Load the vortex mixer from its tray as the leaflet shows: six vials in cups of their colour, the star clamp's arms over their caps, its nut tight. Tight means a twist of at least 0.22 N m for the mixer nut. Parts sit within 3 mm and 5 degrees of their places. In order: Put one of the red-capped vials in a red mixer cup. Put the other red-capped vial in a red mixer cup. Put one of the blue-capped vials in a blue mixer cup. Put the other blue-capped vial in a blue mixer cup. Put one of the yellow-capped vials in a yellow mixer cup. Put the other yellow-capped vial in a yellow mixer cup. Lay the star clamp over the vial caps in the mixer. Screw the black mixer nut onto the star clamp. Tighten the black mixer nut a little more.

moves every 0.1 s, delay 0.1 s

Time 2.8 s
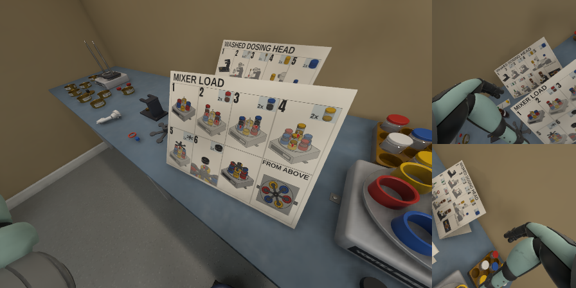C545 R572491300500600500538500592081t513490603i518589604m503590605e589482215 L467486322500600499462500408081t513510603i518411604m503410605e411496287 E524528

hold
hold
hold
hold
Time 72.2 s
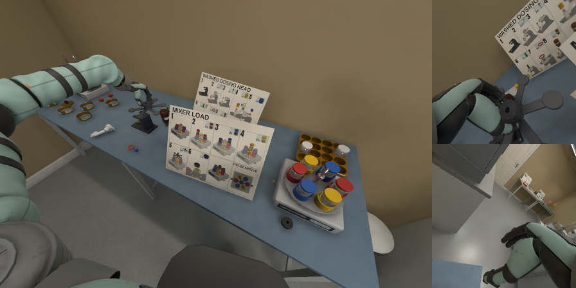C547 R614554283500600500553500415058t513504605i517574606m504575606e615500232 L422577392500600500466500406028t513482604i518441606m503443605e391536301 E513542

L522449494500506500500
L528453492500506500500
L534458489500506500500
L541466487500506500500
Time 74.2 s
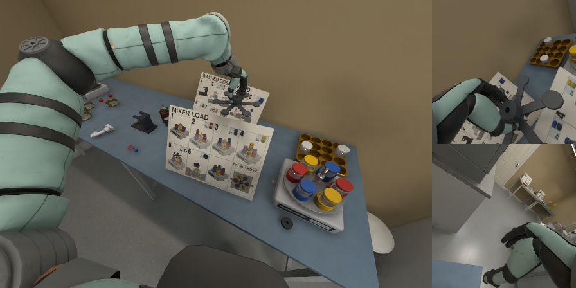C547 R614554283500600500553500415058t513504605i517574606m504575606e614500231 L523564357500600500428500430028t513482604i518441606m503443605e433524318 E513542

L545507473500506499500
L545507472500506500500
L544507471500506500500
L543507471500506499500
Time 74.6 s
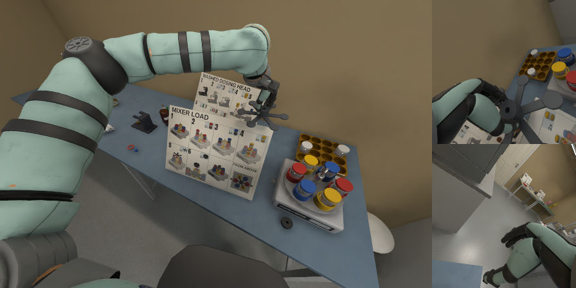C547 R614554283500600500553500415058t513504605i517574606m504575606e614500231 L543568345499600500422499437028t513482604i518441606m503443605e449524319 E514542

L543507470500506499500
L542507470500506499500e539503493
L542507470501505499500e539503490
L542508469501505499500e541506488
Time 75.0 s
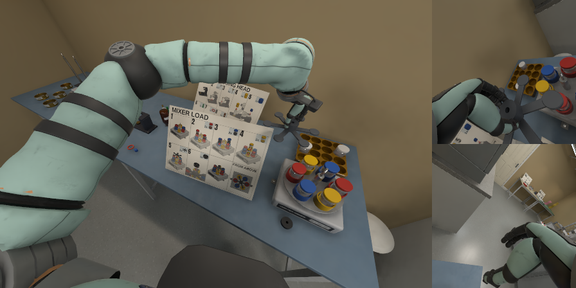C547 R614554283500600500553500415058t513504605i517574606m504575606e614500231 L560572334499600500418499443028t513482604i518441606m503443605e466526316 E513542

L542511469500506499500e540511486
L540514471500506499500
L538518473500506499500
L533525476500506499500
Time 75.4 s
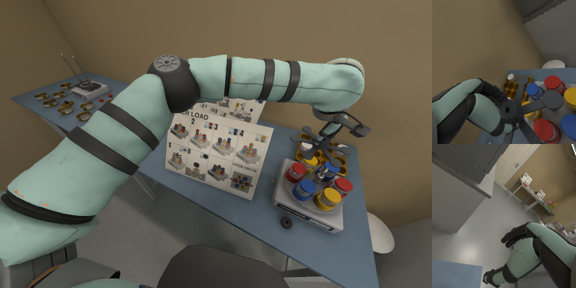C547 R614554283500600500553500415058t513504605i517574606m504575606e614500232 L578579321499600499413499451028t513482604i518441606m503443605e484531309 E513542

L526530481501505499500
L515528488501503499500
L506521494
L500511498500501499500
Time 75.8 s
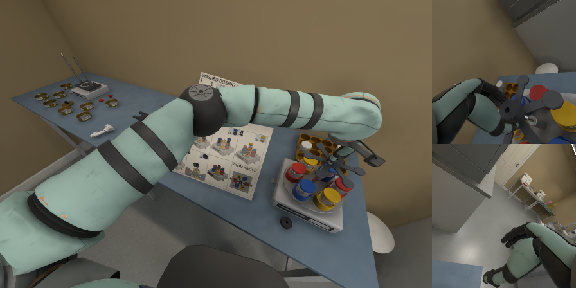C547 R614554283500600500553500415058t513504605i517574606m504575606e614500232 L587592315499600500411499455028t513482604i518441606m503443605e491539305 E513542

L498502500
hold
hold
hold
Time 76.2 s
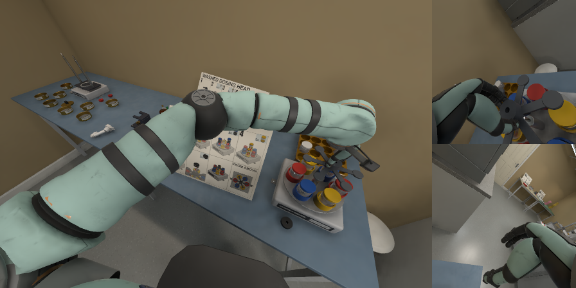C547 R614554283500600500553500415058t513504605i517574606m504575606e614500232 L587592315500600500410500456028t513482604i518441606m503443605e492540305 E514542

hold
R498498499 L497498499
hold
hold
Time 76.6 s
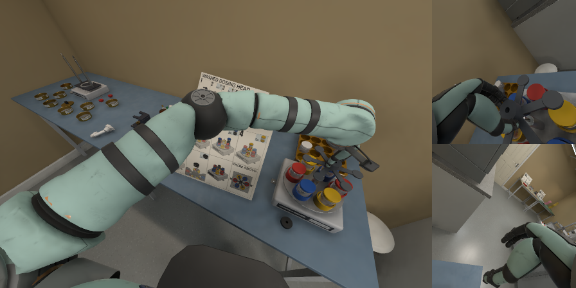C547 R614554283500600500553500415058t513504605i517574606m504575606e614500232 L587592315500600500410500456028t513482604i518441606m503443605e491540305 E513542

L498498499
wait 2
L498505500
L498511502499501499500
R498498499 L499512501
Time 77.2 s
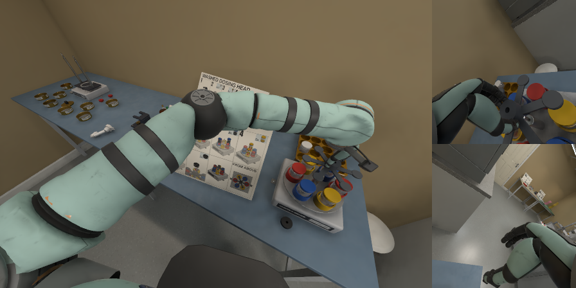C547 R614554283500600500553500415058t513504605i517574606m504575606e614500232 L586594316500600499410500456028t513482604i518441606m503443605e491542306 E513542

L499511500499500499500
L498513499
L498516499
L498516499
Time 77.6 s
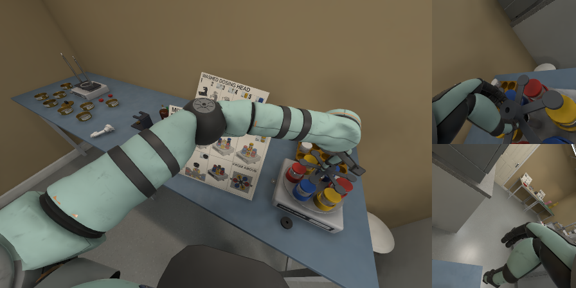C547 R613554283500600500553500415058t513504605i517574606m504575606e614500232 L586601316501600498410500456028t513482604i518441606m503443605e491547306 E513542

L498514499e503507498
L498508499
hold
hold
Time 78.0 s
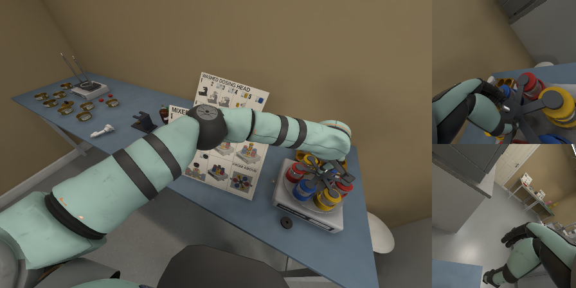C547 R613554283500600500553500415058t513504605i517574606m504575606e614500232 L586606316501600498410500456028t513482604i518441606m503443605e492548306 E513542

Lt500489498i500508498m500503499
L499498499500501500500t500501500i500501500m500501500
Li500499500m500499500
L498496499500500500500t500501500i500498500m500498500
L498486499t500501500i500498500m500497500
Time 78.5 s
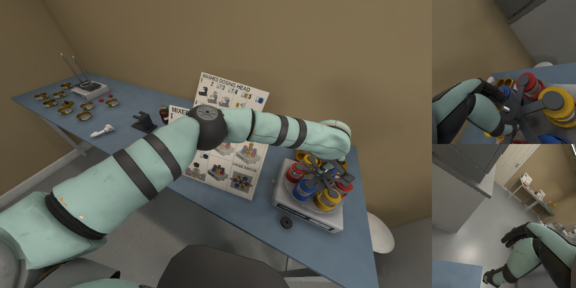C547 R613554283500600500553500415058t513504605i517574606m504575606e614500232 L586606316501600498410500457031t512485605i518440606m503442605e492548306 E513542

L498474499500499500500t500502500i500497500m500497500
L492464499500497500500t500507500i500492500m500491500
R497499499 L484460500500495500500t500512500i500488500m500486500
R489505500500498500500 L470464502500492500500t500509500
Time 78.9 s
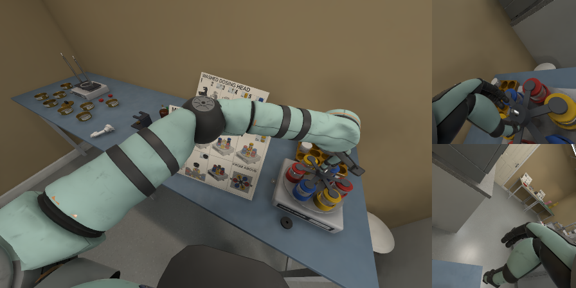C547 R613554283500600500553500415058t513504605i517574606m504575606e614500232 L583592316501600498412500453047t512491605i518431606m503432605e488539308 E513542

R479513501500495500500 L458473504500490500500e467467515
R469522502500491500500e504506507 L450481506500490501500e461470515
R462529502500489500500e507517521 L447486506500490501500
R459533502500488500500 L447489505500489501500
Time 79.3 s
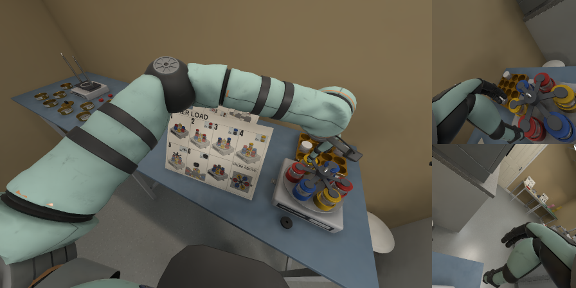C547 R604562284500600500561500421058t513504605i517574606m504575606e615504238 L567584318502600499419501442057t512496605i518426606m503426605e471526315 E513542

R460535502501488500500 L447490505500489501500
R461536502501488501500 L447491504499489501500
R462537501500488502500 L446490505499489502500
R463539501500488501500 L446490506500489502500
